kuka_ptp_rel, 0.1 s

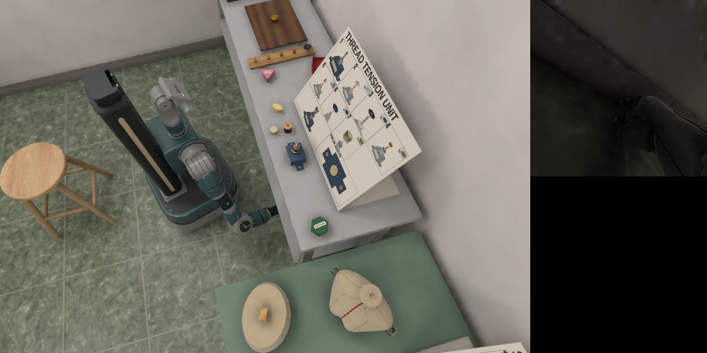R joints 3 38 -12 75 -4 -31 57, 543 -436 -9, 26 -11 -96, 86 -43 28, 0, tips 32 78 95, 29 111 121, 5 40 64, -10 38 58, -22 37 55. Torso joints 25. Base. Camera 0 -874 1690, 20 40 -89, 85 -52 -5

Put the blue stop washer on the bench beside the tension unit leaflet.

PTP_REL {A1 -1.01, A2 -0.02, A3 0.49, A4 0.93, A5 -0.42, A6 -0.17, A7 0.32}
